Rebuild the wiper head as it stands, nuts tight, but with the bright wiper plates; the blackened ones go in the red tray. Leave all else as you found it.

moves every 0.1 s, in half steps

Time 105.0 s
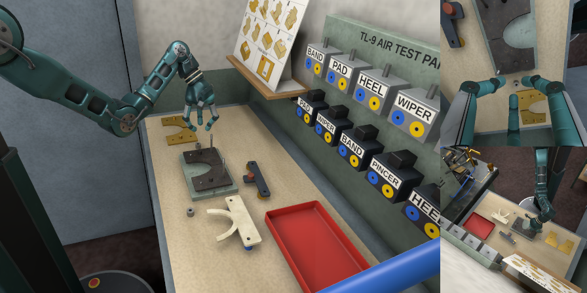C535 R485623460500600500408500539033t500475652i522512652m478513652e432595423

R522484404498488501500
R522492404498488501500
R522494404500488500500
R522492404500488500500
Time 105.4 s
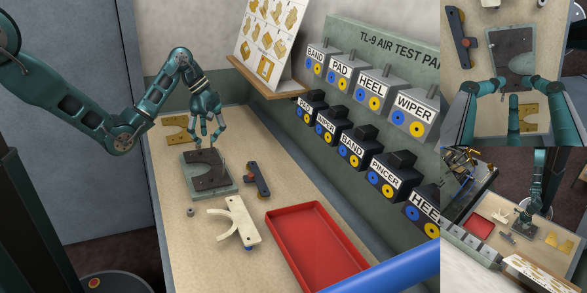C535 R490621439500600500405500531033t500475652i522512652m478513652e433601411

R519492412500488500500
R516494425500490500500
R512496444497492500500
R510498462
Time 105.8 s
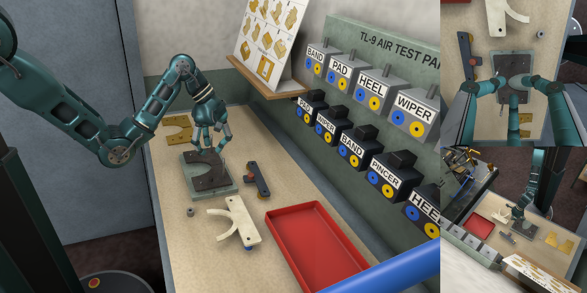C535 R494620424500600499403500524033t500475652i522512652m478513652e434604402

R505500482500498500500
hold
hold
hold
hold
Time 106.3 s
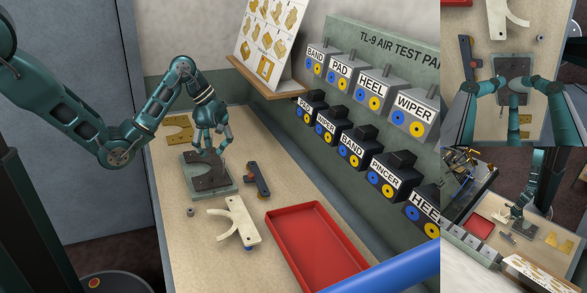C535 R494620423500600500403500523033t500475652i522512652m478513652e434604401

R500520500t500501500i499499500m501499500
R500542500t500505498i495497498m505497498
R500566500t500502500i498499500m502499500
R500584500t500502499i498499499m502499499
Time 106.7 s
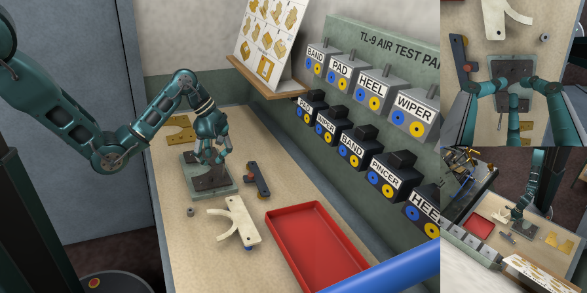C535 R494631423500600500403500523027t500478652i519511652m481511652e430606399

R500584500t500504499i495497498m505497498
R500574500t500500501i499500500m501500500
R500556500t500502500i497498499m503498499
R498536501t500498501i503502502m497502502
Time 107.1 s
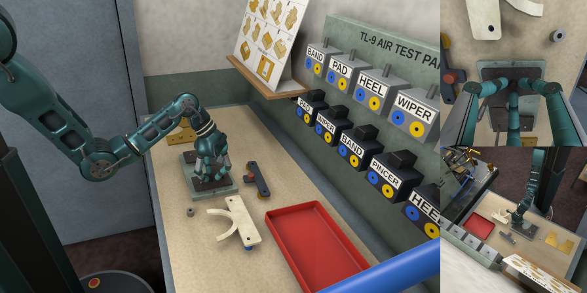C535 R494645423499600500403500523022t500480652i516509651m484509651e424609395

R500516500
hold
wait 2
Rt500504500i496498500m504498500
hold
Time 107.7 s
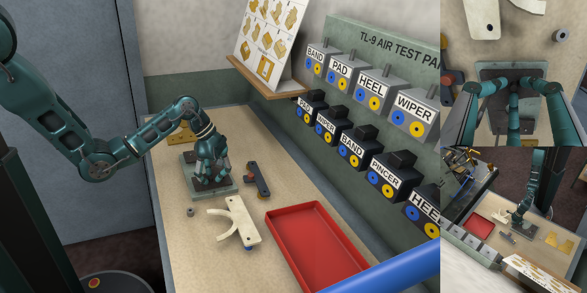C535 R494646423500600500403500523026t500479652i519511653m481511653e424610395

Rt500505500i496497500m505497500
Rt500505500i495497500m505497500
Rt500504500m505497500
Rt500505500i495497500m505497500
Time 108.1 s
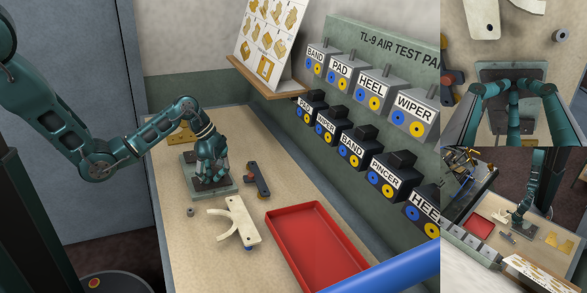C535 R494646423500600500403500523013t500485652i513508653m487507653e424610395

Rt500505500i495497500m505497500
Rt500507496i490494494m510494494
R500502500t500522486i472484477m529483477
Rt500534474i460477458m541477457
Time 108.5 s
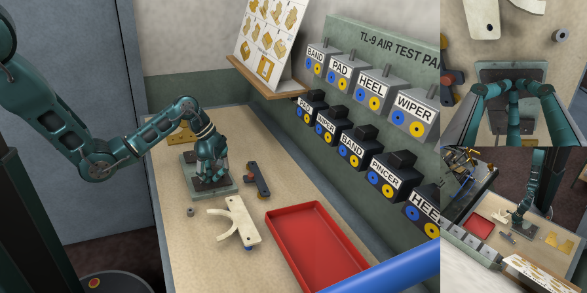C535 R494646423500600500403500523008t500488652i511506652m490506653e424610395

R500490500t500529480i465480468m535480467
R500470500t500527481i466481469m534480469
R500450500t500529480i464480467m536479466
R499436498t500532476i462478462m539477460
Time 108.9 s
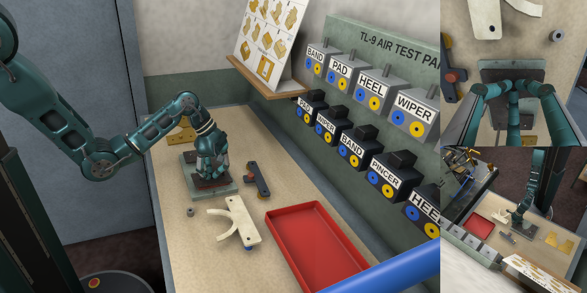C535 R494642423499600500403500523007t500488652i510506651m490506652e425609396

R499426498t500535472i459476455m542476453
R499426498t500536470i458476452m543475450
R500438500i458476453
R500450500
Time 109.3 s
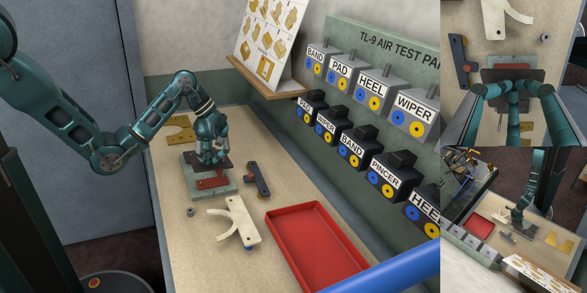C535 R494628423500600500403500523006t500489651i510506651m490506652e430606399

R499454498
R500452500
R508460493
R518472484500500497500
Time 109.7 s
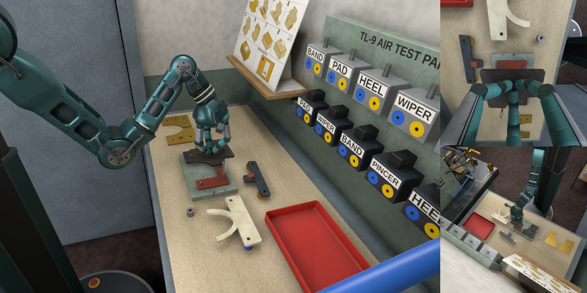C535 R495618423500600500403500523006t500489651i510506651m490506652e435604401

R530490474
R540504467502500496500
R553516457503500495500
R565524446503500495500
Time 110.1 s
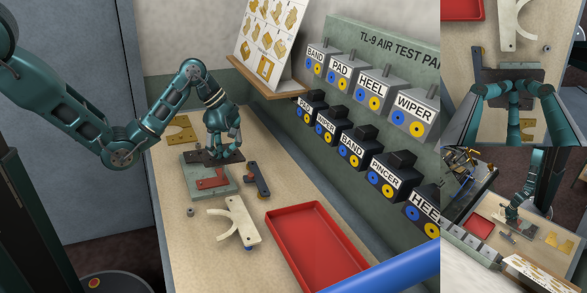C535 R504619416502600500403502523006t500489651i510506651m490506652e438603398

R573526441502500493500
R575526440501500492500
R576526439502500490500
R576526439503500492500
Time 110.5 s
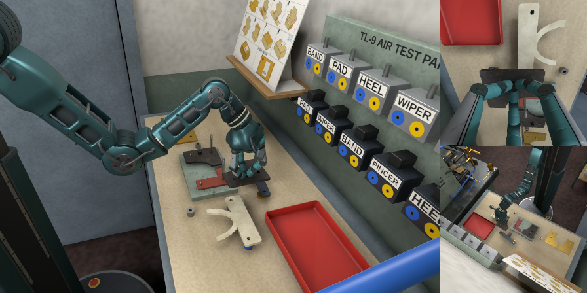C535 R521626403507600502403506523006t500489651i510506651m490506652e443601391

R575526437503498492500
R576526439502498490500
R576526439502500490500
R576526439502500490500
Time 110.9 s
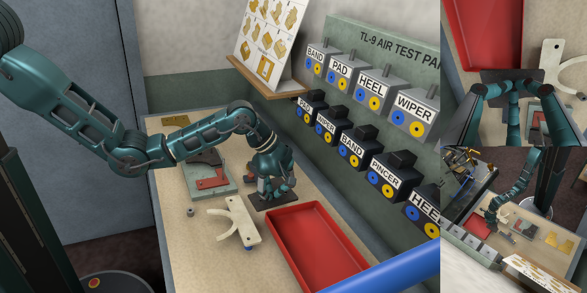C535 R538633389512599503403510523006t500489651i510506651m490506652e451597385

R572524442
R566520448502500493500
R554514458502500493500
R537510470502500493500
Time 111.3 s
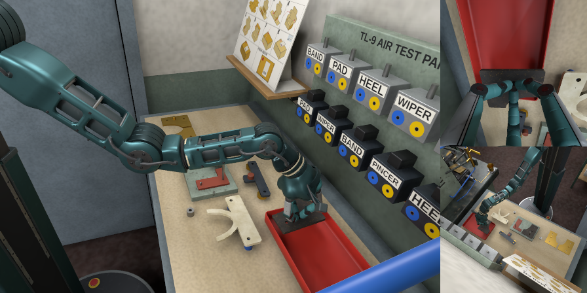C535 R552639378515599505404514523006t500489651i510506651m490506652e461588380

R522502483
hold
hold
R498496501
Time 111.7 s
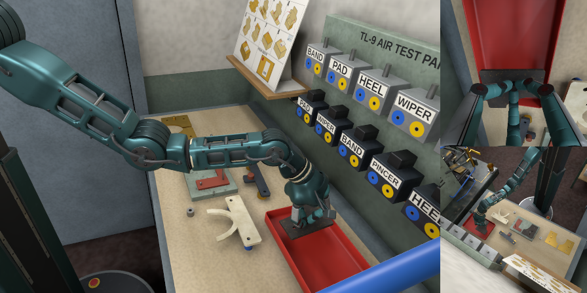C535 R556640376517598505404515523006t500489651i510506651m490506652e463586378

hold
hold
hold
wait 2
R498494501
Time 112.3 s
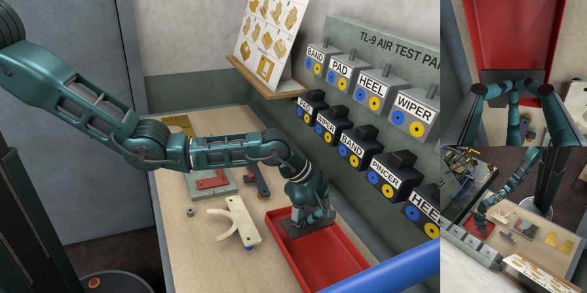C535 R556640376517598505404516523006t500489651i510506651m490506652e463586378

hold
hold
hold
R499516498502500499500t500535472m543475449
R499534498504502499500
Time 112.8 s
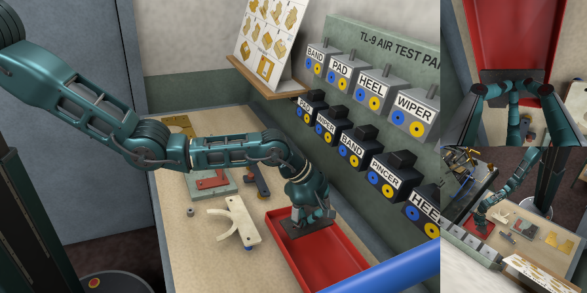C535 R556641376517598505404516523006t500489651i510506651m490506652e463586378

R497542497504502499500
R499536498506502498500
R497530500
R500518500
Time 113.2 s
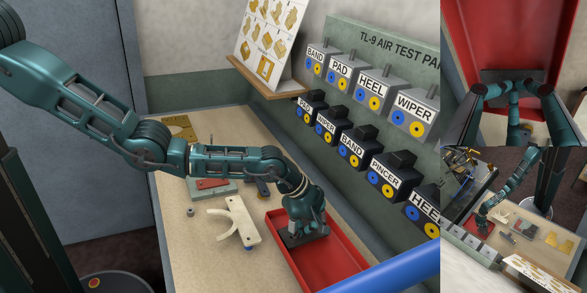C535 R555650376518598508404515525006t500489651i510506651m490506652e463586378

R500506500
hold
hold
R498502501t500520488i474486481m527485479
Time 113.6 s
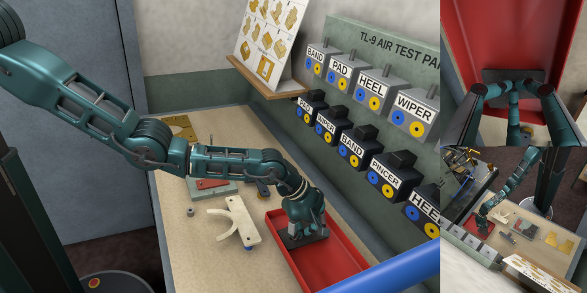C535 R556651376518598508404515525006t500489651i510506651m490506652e463585377

R500500500t500501500i499500500m501500500
R500496500t500499500i501500500m499500500
R500488500t500499499i501501500m499500500
R498474501t500499499i500500499m499500499
